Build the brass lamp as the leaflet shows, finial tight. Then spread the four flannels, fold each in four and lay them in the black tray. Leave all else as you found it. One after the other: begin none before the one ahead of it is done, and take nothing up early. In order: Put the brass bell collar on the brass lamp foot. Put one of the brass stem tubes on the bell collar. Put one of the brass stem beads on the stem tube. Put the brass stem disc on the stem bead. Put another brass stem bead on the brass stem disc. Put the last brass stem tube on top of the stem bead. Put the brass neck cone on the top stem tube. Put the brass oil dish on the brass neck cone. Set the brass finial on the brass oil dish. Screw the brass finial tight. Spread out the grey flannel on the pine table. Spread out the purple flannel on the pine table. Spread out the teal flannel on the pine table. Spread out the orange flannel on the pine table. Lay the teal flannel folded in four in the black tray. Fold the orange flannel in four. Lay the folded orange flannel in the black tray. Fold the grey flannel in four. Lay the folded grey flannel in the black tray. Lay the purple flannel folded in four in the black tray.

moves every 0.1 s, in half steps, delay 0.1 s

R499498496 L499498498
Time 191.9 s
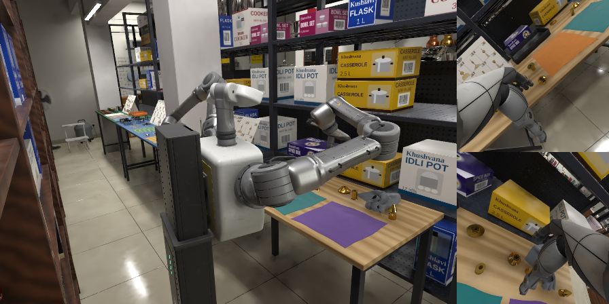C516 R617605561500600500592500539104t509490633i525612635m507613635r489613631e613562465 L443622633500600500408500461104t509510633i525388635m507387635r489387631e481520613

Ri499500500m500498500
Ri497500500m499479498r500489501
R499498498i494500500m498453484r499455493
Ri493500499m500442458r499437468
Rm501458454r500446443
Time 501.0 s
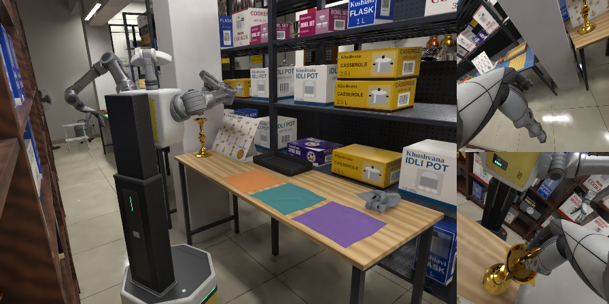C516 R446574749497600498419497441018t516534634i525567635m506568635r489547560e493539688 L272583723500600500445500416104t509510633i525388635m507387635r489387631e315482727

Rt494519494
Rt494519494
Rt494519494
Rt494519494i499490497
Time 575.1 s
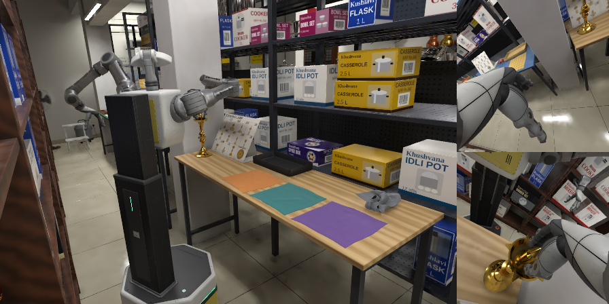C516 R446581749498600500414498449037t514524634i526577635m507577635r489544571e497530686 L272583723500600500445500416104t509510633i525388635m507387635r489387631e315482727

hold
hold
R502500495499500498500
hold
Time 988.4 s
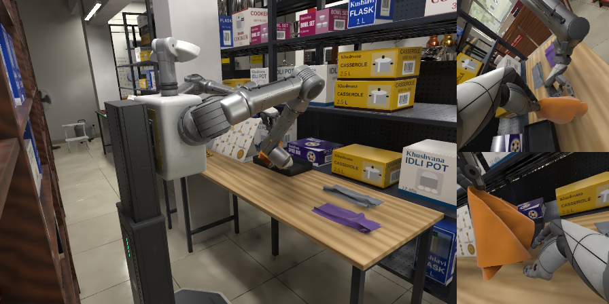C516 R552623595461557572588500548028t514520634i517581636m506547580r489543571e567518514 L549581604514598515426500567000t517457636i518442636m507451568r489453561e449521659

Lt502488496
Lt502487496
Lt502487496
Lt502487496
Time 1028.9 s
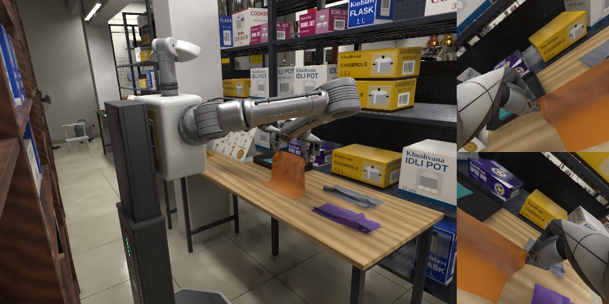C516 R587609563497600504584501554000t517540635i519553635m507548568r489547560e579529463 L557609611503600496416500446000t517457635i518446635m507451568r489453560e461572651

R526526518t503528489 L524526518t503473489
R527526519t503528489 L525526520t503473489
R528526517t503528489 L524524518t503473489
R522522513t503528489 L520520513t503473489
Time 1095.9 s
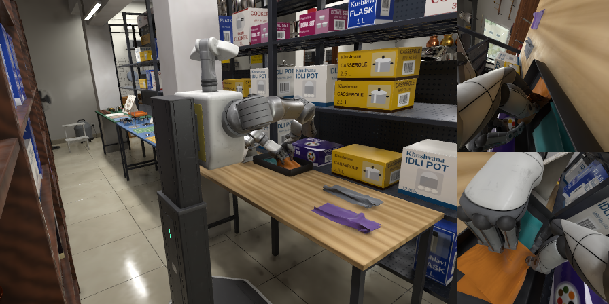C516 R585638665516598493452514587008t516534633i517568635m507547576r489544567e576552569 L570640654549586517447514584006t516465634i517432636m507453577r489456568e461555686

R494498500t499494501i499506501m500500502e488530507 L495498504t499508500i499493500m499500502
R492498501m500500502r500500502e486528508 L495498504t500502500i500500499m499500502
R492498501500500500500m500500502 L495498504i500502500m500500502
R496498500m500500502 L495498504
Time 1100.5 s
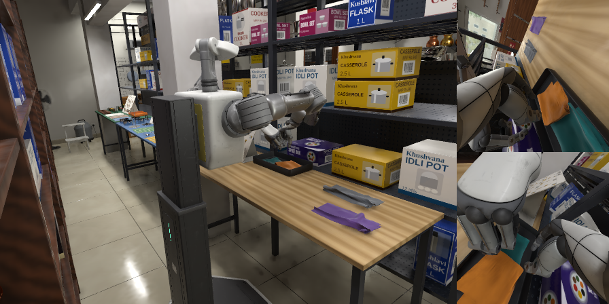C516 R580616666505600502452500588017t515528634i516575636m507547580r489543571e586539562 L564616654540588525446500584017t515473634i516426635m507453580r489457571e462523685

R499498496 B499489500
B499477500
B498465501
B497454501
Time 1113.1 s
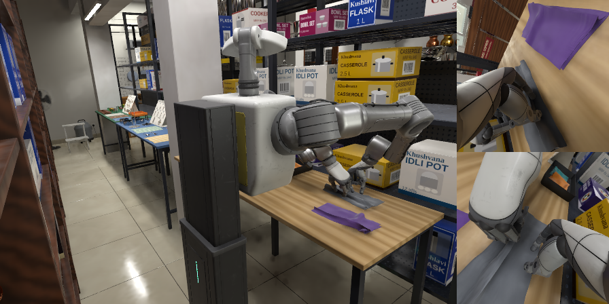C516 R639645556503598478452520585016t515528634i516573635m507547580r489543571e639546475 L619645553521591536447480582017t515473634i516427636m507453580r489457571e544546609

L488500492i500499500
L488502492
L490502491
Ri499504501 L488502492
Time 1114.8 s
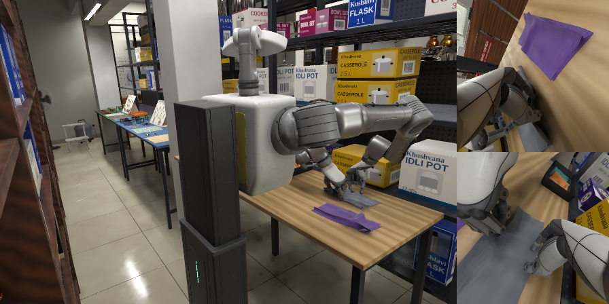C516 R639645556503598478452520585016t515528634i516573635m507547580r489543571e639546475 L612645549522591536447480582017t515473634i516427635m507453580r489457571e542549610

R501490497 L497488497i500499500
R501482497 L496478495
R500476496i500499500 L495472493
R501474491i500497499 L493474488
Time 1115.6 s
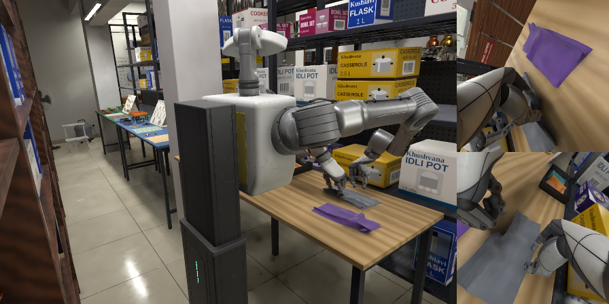C516 R641637553503598478452521585017t515528634i516574635m507547580r489543571e641539472 L609637545521591536447480582017t515473634i517426635m507453580r489457571e542543611

R503486492 L493488488
R500492496 L495494493
hold
hold
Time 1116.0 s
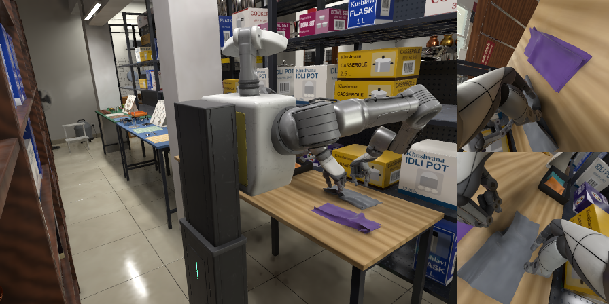C516 R642635553503598478452521585017t515528634i516574635m507547580r489543571e641537471 L609635543521591536447480582017t515473634i517426635m507453580r489457571e543542610

R496500501 L497500503
R493502505 L496502510e499494503
R490504508 L493506516
R489506511 L493506520
R487506511 L492506523
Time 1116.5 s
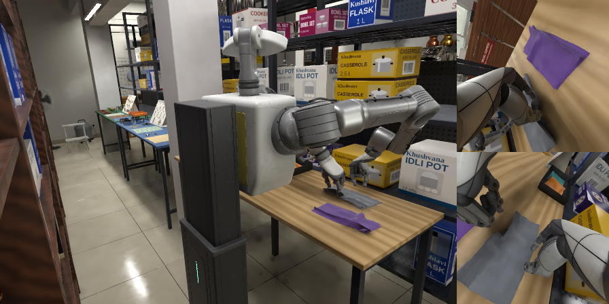C516 R641636554503597478452521585017t515528634i516574635m507547580r489543571e640539473 L608636546521591536447480582017t515473634i517426635m507453580r489457571e541542612

R487506511 L492506524
R487506511 L494506522
R488506513 L494506522
R488504513 L492506524
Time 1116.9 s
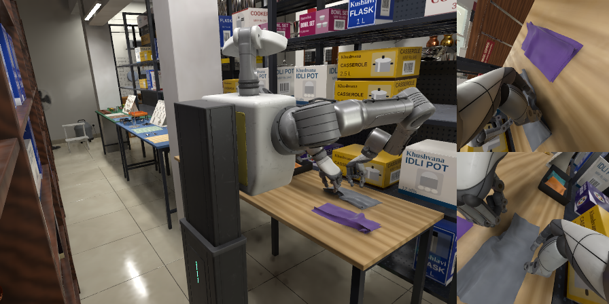C516 R638638557503597478452521585017t515528634i516574635m507547580r489543571e639540476 L607638552521591536447480583017t515473634i517426635m507453580r489457571e537542614

R487504511 L492506523
R487506511 L494508522
R487506511 L494508522
R487506511 L497506520
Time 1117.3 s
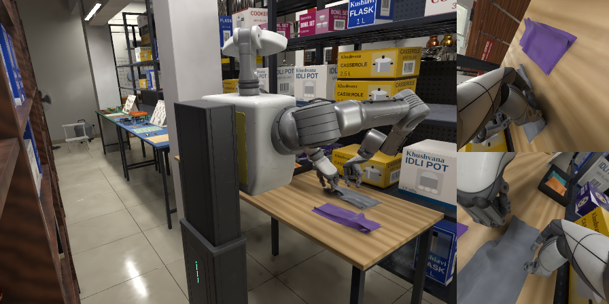C516 R636640561503597478452521585017t515528634i516574635m507547580r489543571e637542479 L606640557521591536447480582017t515473634i517426635m507453580r489457571e533542616

R487506511 L501506519
R487506511 L509506518
R489506511 L515506516
R491508510 L519506514
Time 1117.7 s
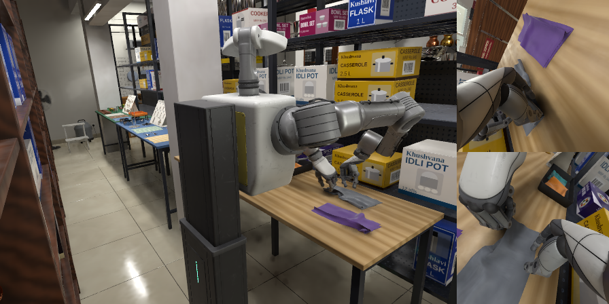C516 R633641564503597478452521585017t515528634i516574635m507547580r489543571e635544482 L607642562521591536447480583017t515473634i517426635m507453580r489457571e532542616

R490510508 L519506514
R493512503 L517508510
R496512501 L516510509
R497512499 L510510504
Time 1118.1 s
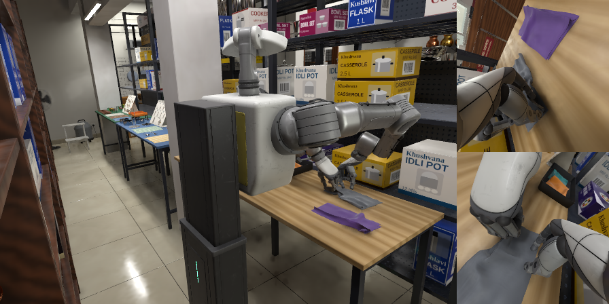C516 R632644566503597478452521585017t515528634i516574635m507547580r489543571e634547484 L611644565521591536447480583017t515473634i517426635m507453580r489457571e534542615

R497508499 L504510500
R499506496
hold
Ri500502501
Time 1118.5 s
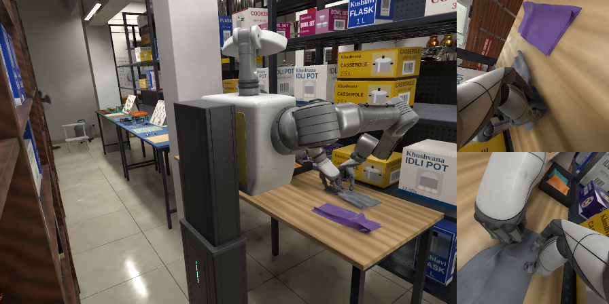C516 R632645566503598478452520585015t515528634i516572635m507547580r489543571e634548484 L612645566521591536447480582017t515473634i517427635m507453580r489457571e535543615

Ri500503501
Li499499500
Ri499504501 L497500499
L495500498
Ri499505501 L493500494
L491500493i500500501
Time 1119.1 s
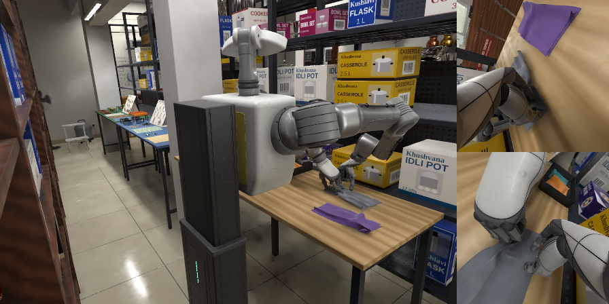C516 R632645566503598479452520585015t515528634i516572635m507547580r489543571e634548484 L611645565521591536447480582017t515473634i516426635m507453580r489457571e534544615

L490500491
Ri499505501 L490500491
Ri499506501 L490500491i500499500
L490500491
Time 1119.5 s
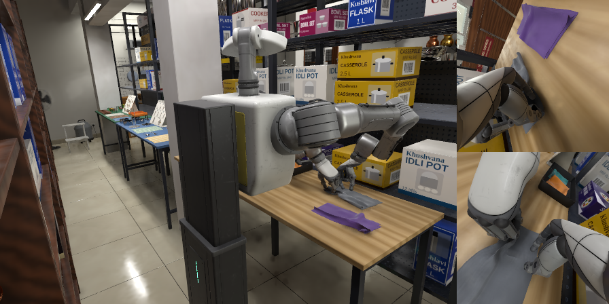C516 R632645566503598479452520585016t515528634i516572635m507547580r489543571e634548484 L610645564522591536447480582017t515473634i516426636m507453580r489457571e533545616

L490500491
Ri499507501 L488500492i501500500
L488500492
L491500493
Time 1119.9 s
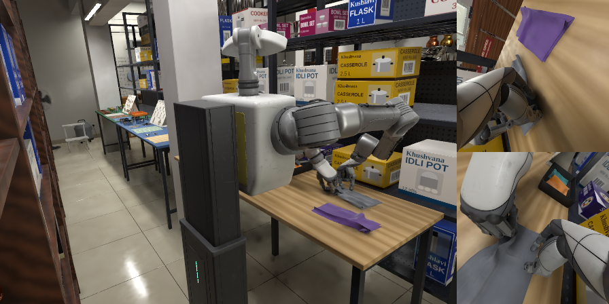C516 R632645566503598479452520585016t515528634i516572635m507547580r489543571e634548484 L607645563521591536447480582017t515473634i516426636m507453580r489457571e532546616

L493500492
Ri499507501 L491500493
L491500493i500499500
Ri499508501 L491500493
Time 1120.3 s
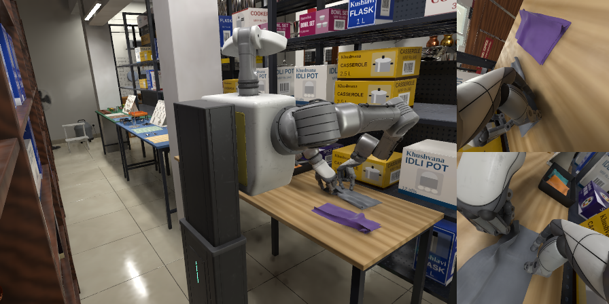C516 R632645566503598479452520585016t515528634i516573635m507547580r489543571e634548484 L606645561521591536447480582017t515473634i517427636m507453580r489457571e531546617

L493500492
Ri498508501 L494500496
L497500497
hold
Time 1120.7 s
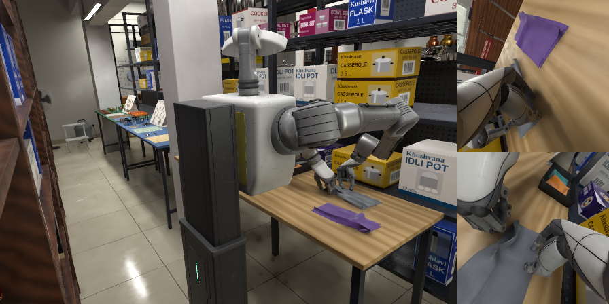C516 R632645566503598479452520585016t515528634i516573635m507547580r489543571e634548484 L604645560521591536447480582017t515473634i517426635m507453580r489457571e531547617

hold
R499498496i499508501 L499494498
R499492496i499509501 L499486498i499499500e509482496
R498482494 L499476498i499500500
R501474491i499503500 L502470493
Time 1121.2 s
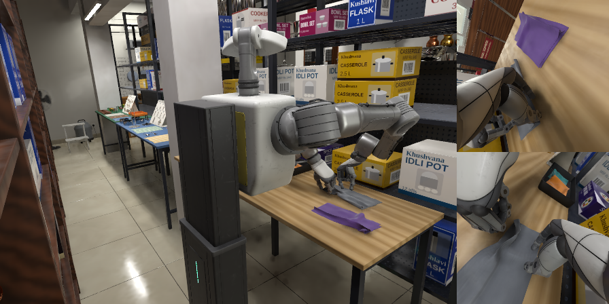C516 R632644566503598478452520585019t515528634i515580636m507547580r489543571e634546483 L604644561521591536447480582017t515473634i516426635m507453580r489457571e531544617

R505474485i500496500 L504476483
R512478480i501493500 L509482473
R515482479 L513486467
R515482477i501496499 L513488467
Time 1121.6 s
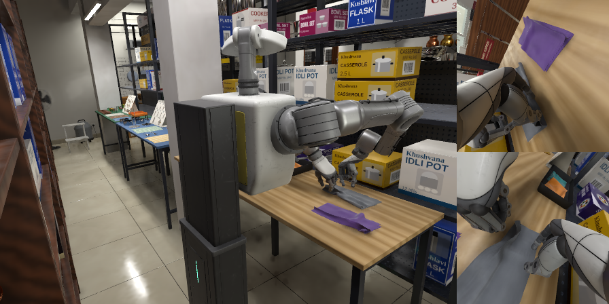C516 R634639563503598478452521585018t515528634i516577636m507547580r489543571e636541480 L606639557521591536447480582017t515473634i516426636m507453580r489457571e534541615

R515480477i500498499 L511488468
R515480477 L511488468
R515482477 L513488467
R513482480 L512488470
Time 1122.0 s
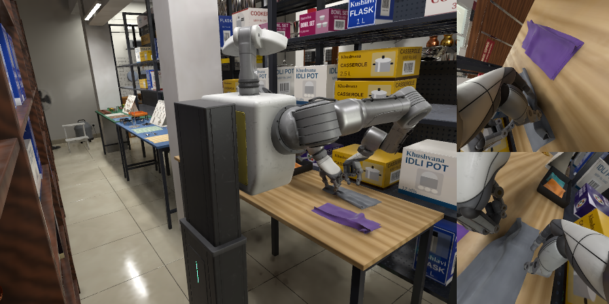C516 R637635559503598478452521585017t515528634i516574635m507547580r489543571e639538476 L608637550521591536447480582017t515473634i516426636m507453580r489457571e540541612

R510486483 L509490473
R507490486 L505492481
L503496490
hold
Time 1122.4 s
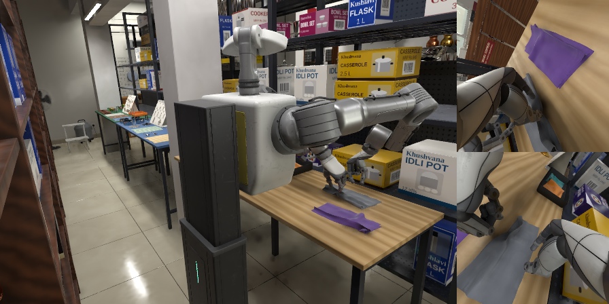C516 R640633556503598478452521585017t515528634i516574635m507547580r489543571e640536473 L611635545521591536447479582017t515473634i516426636m507453580r489457571e543541610

R497498499
L497498499
R499498496t500498500i500502500 L497498499t500501500i500499500
R502496488500506500500 L498496507498494501500t500502500i500498500
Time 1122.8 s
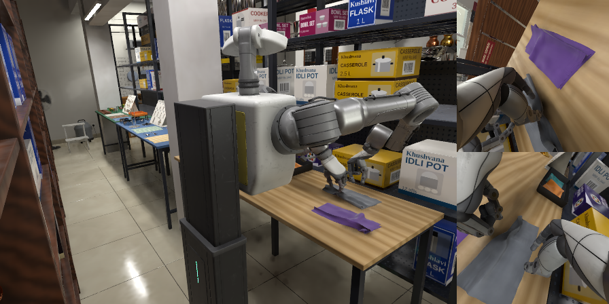C516 R640633556503598478452521585017t515528634i516574635m507547580r489543571e640536473 L611635545521591536447480582017t515473634i516426636m507453580r489457571e543541610

R507492480503514501500 L498492518496486500500
R512488471507522502500 L498486529491478499500t500501500
R516486464509526501500 L497484536487472501500
R519486460509528501500 L498482539487468501500e469494519
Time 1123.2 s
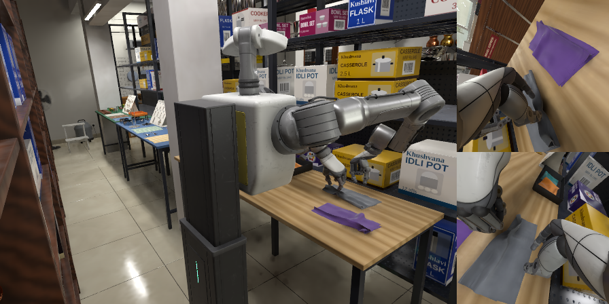C516 R642632551500598481463518591019t514526634i517576635m507547580r489543571e643532465 L610633550517593534437484576020t514474634i516424636m507453580r489457571e537541614

R519488460509530501500 L499482541487468501500e468494517
R518488458509530501500 L499482541487470501500
R517488461507530502500 L497484542489470500500
R516488464507530502500 L498484539489468500500
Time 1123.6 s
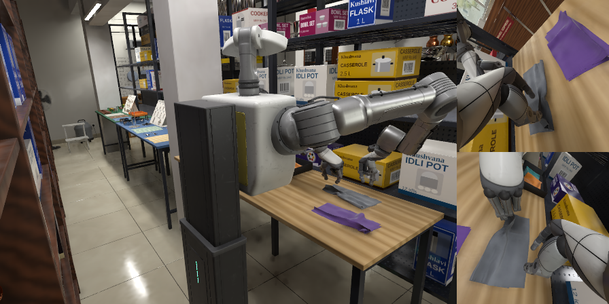C516 R646629543496599488484511598019t514526634i517576635m507547580r489543571e646526453 L610630559509596527421490561020t514474634i516424636m507453580r489457571e529541618

R513492467507530502500 L499486537489468500500
R509500475506530500500 L503494529489470500500
R504506483504530499500 L505504524490468497500
R501510491501530497500 L507508519492468497500
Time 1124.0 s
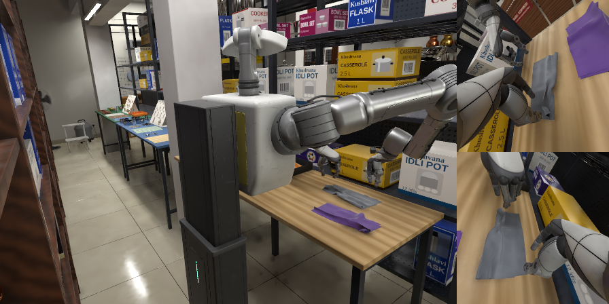C516 R649629537493600494507506600019t514526634i517576635m507547580r489543571e646521448 L610628566503598520409494540020t514474634i516424636m507453580r489457571e523544620

R500512494501530497500 L508510516492468497500
R498510494501530497500 L510512513492468497500
R499510492502530499500 L509514512494468496500
R499512492503530497500 L509512512493468494500e502534495
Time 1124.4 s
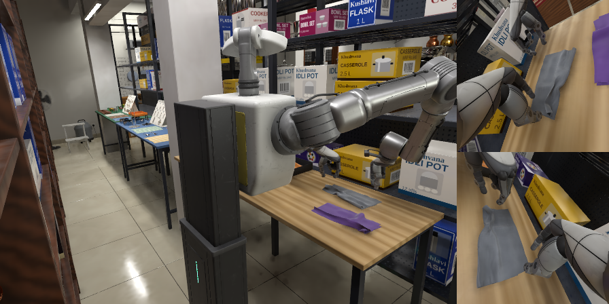C516 R649631536493600497530505595019t514526634i517576635m507547580r489543571e644515455 L613631570500599514401498517020t514474634i516424636m507453580r489457571e522552620

R500512494503530497500e490496530 L511512511491468495500
R500510494501530497500e494502522 L510510513492468497500
R499512492501530497500e494504522 L510512513492468497500
R499512492503530497500e495508521 L509510512492468497500
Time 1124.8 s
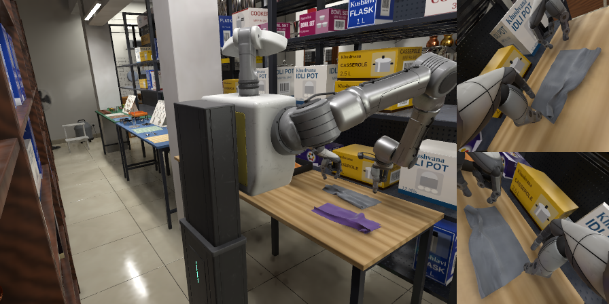C516 R649634535494600500551503586019t514526634i517576635m507547580r489543571e642514460 L615634573500600508400501492020t514474634i516424636m507453580r489457571e522558619

R499512492503530497500e500516515 L507512512492468497500
R499512492501530497500e501518513 L510512513494468496500
R499512492501530497500e502522510 L509514512494468496500
R499512492503530497500e504524505 L509510512492468497500
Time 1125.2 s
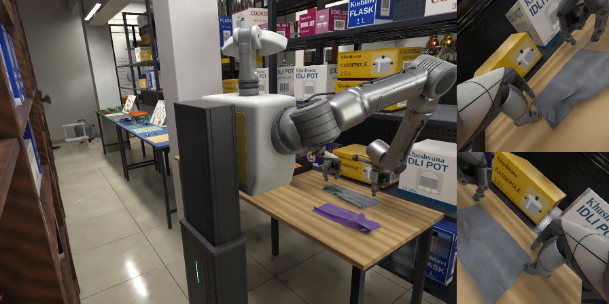C516 R650637534496600503570501572019t514526634i517576635m507547580r489543571e642516461 L617637576502600502405502468020t514474634i516424636m507453580r489457571e522564618

R498510494503530497500e506530504 L507510512492468497500
R498508494501524497500e505526502 L507508508495474498500
R499506496501518497500e503520503 L505506507497482497500
R499504496 L501504504
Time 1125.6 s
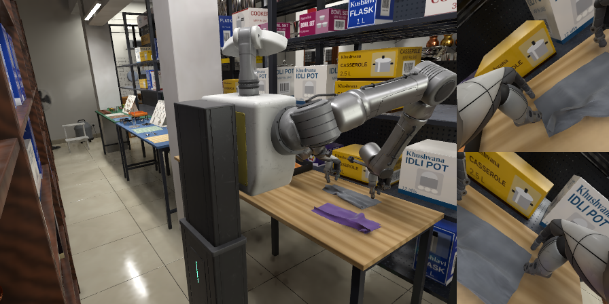C516 R650640532498600505583498556019t514526634i517576635m507547580r489543571e643521461 L619639578504600497415501448020t514474634i516424636m507453580r489457571e523568616

R499498498500502500500 L500500500500498500500
R499498498
hold
hold
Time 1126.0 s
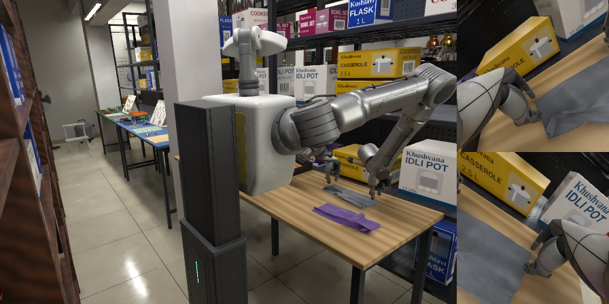C516 R650640532499600505584498554019t514526634i517576635m507547580r489543571e643522461 L620640579504600496416502446020t514474634i516424636m507453580r489457571e524569616

hold
hold
L499496496
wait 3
R497502499e503510497 L499504498
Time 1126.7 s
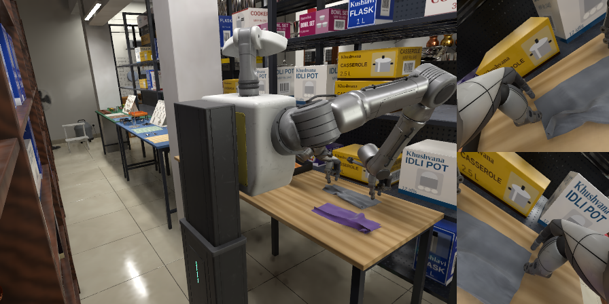C516 R650640532499600505584498554019t514526634i517576635m507547580r489543571e643521461 L620640578504600496416502446020t514474634i516424636m507453580r489457571e524569616

R497508499e506520493 L499510498
R497514499e508530493 L499514498
R496518500e508532493 L499518498
R496522500e507534495 L497520499
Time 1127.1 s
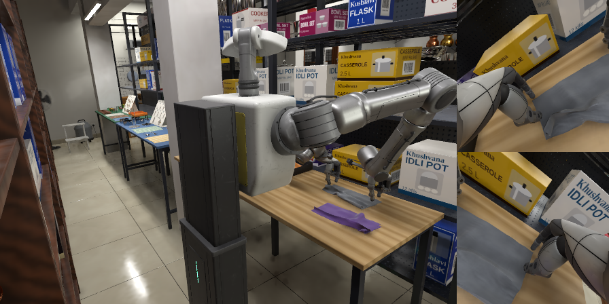C516 R650643533499600505584498554019t514526634i517576635m507547580r489543571e644526460 L620643578504600496416501446020t514474634i516424636m507453580r489457571e524571615

R496520500499500503500e507534491 L497520499498500501500
R496516500e506530489 L497516499
R497510499e504524494 L497512499
R497508497
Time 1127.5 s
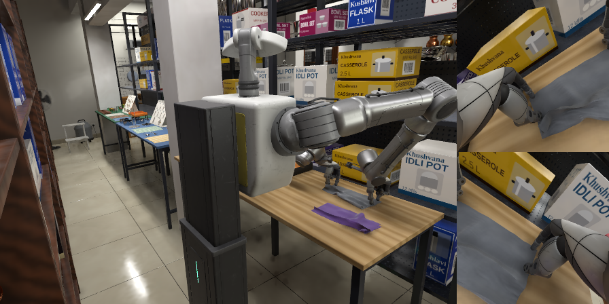C516 R649646533497600504584500554019t515526634i517576635m507547580r489543571e646532458 L619646578504600496416501446019t514474634i516424636m507453580r489457571e524573615

hold
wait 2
Rt500499500
R497506497t501503500i500497500 L497504497t500497500i500504500
R494506496t501504500i500496500e503518492 L494504496t501495500i500505500
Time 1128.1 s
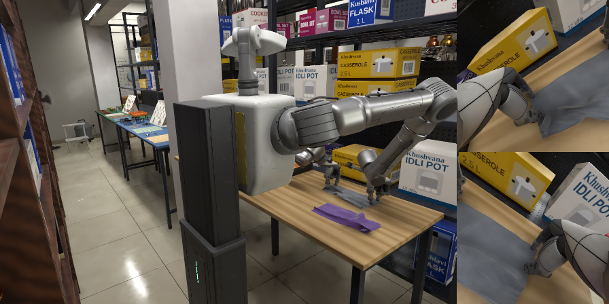C516 R649646533497600504584500554019t515526634i517576635m507547580r489543571e646532457 L619646578504600496416501446019t515474634i516424636m507453580r489457571e524573614

R491506495i500496500e506522487 L491504495i500506500
R491506495t501503500i500496500e505526485 L491504495t501496500i500506500
R491506495t501503500i500496500e505526485 L493504494t500496500i500506500
R491506495i500495500e504524488 L491504495501500502500i501507499
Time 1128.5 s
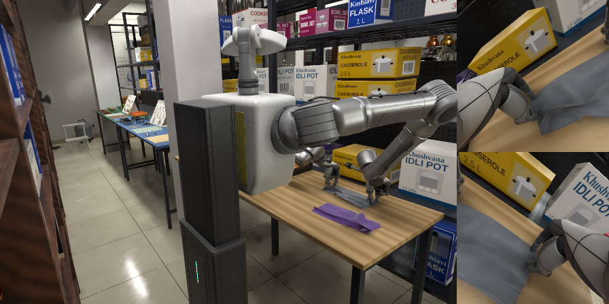C516 R648646532497600504584500554012t515531634i517572635m507547580r489543571e647535454 L618646578504600496416501446012t515469634i516428636m507453580r489457571e523573615

R491506495t500501501i500495500e503524490 L491506495t500497500i500502499
R491506493t500501501i500495500e505522485 L491504495t501496500
R491506495t500501501i500495500 L491504495
R491506495t500501501i500494500 L491504495t500498500
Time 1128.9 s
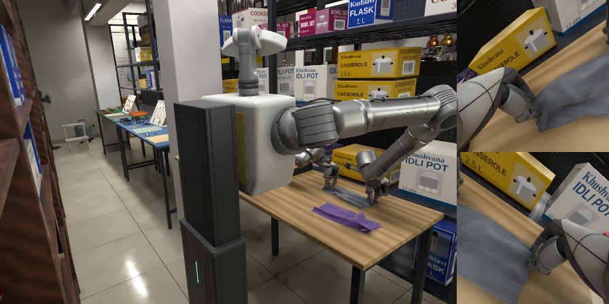C516 R647646531498600505584500554004t516537634i517566636m507547580r489543571e648538451 L617646577503600496416501446005t516464634i516432635m507453580r489457571e523573615

Rt500501501i500494500 Lt500498500i500499500
R494506496t500501501i501494500 Lt500498501
Rt500502501i501493500
Rt500503500i501492499 Lt501497500i500499500
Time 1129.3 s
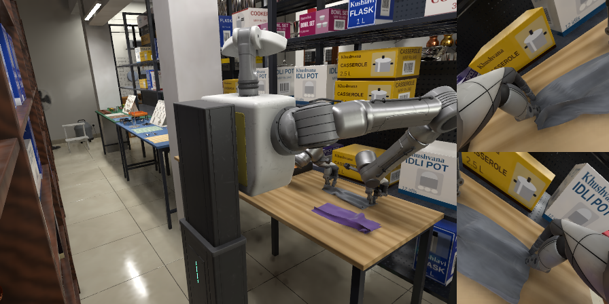C516 R646646531498600505584499554000t517540634i517561636m507547580r489543571e648538451 L616646576503600496416501446003t517461634i516431635m507453580r489457571e522573615

Rt500504500i501492498 Lt501496500
Rt501505500i501496499 Lt501496500
Rt500503499i501494498
Rt501511497i502487496m500500499r500500499 Lt501496500i500499500
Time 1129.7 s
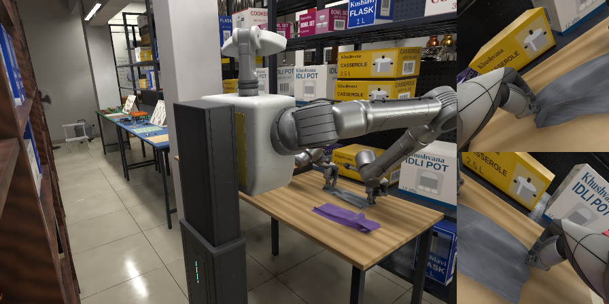C516 R646646531498600505584499554000t517540635i518559636m507547580r489543571e648538451 L616646576503600496416501446000t517458635i517430635m507453580r489457571e523573615

Rt502518493i504479492m500500496r500500497 Lt501496500
R497506497t502522492i504477491 L497502499t501495500
R497500497t502521492m500500497r500500497 L497496499t501495500
R495492498t502521492m500500497r500500497 L497488499t500496499i500503500
